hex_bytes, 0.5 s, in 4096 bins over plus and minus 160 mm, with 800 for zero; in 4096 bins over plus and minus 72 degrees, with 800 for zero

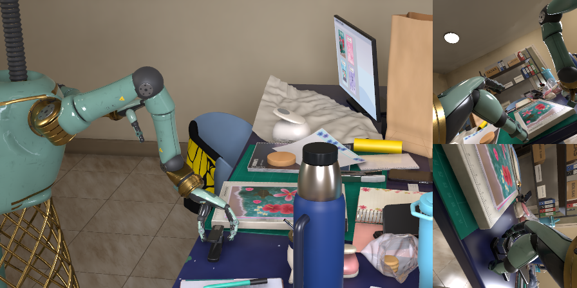R -24 757 1489, 2 87 -49, 99 -8 -11, 48, tips 13 9 105, 18 71 106, 4 69 105. L -185 587 1798, 61 61 -50, -69 72 4, 81, tips 13 10 103, 18 -89 104, 3 -89 105. Camera 773, -1 34 94, 100 3 0

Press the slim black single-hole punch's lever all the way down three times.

7FF7FD7FD8008008009988018478007FF7A080180179C8017FB8057FC800800800000800800800800800800800800800
